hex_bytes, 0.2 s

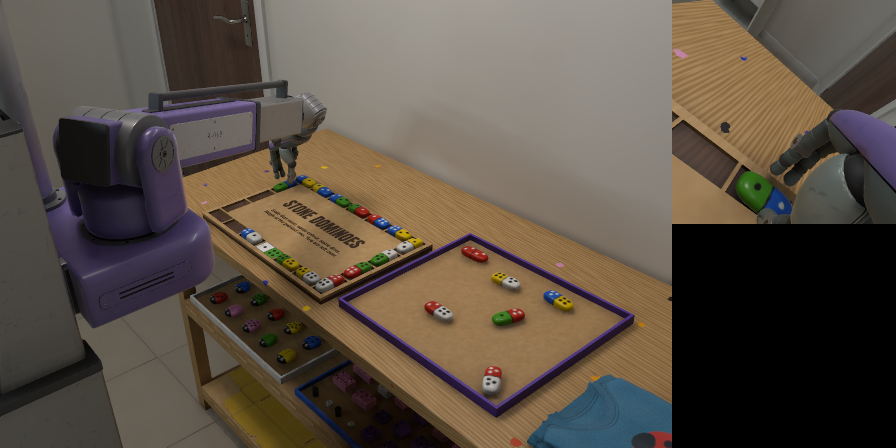R -180 834 1738, 0 100 0, -61 0 79, 30, tips 15 24 122, 23 69 123, 6 69 123, -8 28 66, -17 31 57. Base. Camera 883, -3 49 87, 100 6 0

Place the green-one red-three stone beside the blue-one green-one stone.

8016FB6FA80380081D7A97FE7AE80180185880080085D8017F48198547F37FF84E800800800
